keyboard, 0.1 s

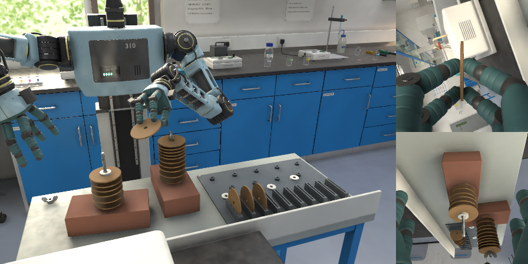R -363 310 653, 37 93 5, -14 0 99, 112, tips 19 -66 131, 19 66 131, -19 66 131, -19 -66 131. L -120 277 713, -11 25 -96, 30 93 21, 0, tips 19 6 129, 19 -7 130, -19 -6 131, -19 7 130. Base. Camera 534, 0 39 92, 100 0 0

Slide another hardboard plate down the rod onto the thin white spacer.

L> a24 f5 s2 k3 q2 j4
